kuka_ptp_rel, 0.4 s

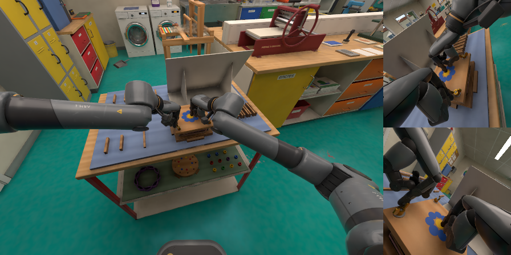R joints 39 43 -47 110 31 -46 37, 623 -13 86, 27 26 -93, 77 52 37, 0, tips 23 43 81, 24 48 124, 6 44 75, -13 40 67. L joints 85 71 -93 125 58 -43 56, 547 71 94, 0 0 -100, -83 55 0, 0, tips 23 -43 81, 23 -45 123, 6 -44 75, -13 -40 67. Torso joints 567. Base. Head 0 47. Camera 125 -1 522, 69 -1 -73, -1 -100 0

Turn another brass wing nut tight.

R: PTP_REL {A1 -0.04, A2 0.02, A3 0.02, A4 0.13, A5 -0.08, A6 -0.07, A7 0.06}
R: SET_index({index_x 0.0, index_y 1.0, index_z 0.2})
L: PTP_REL {A1 0.19, A2 -3.21, A3 0.57, A4 -2.29, A5 0.02, A6 -0.86, A7 0.81}
L: SET_index({index_x 0.1, index_y -1.2, index_z 0.2})
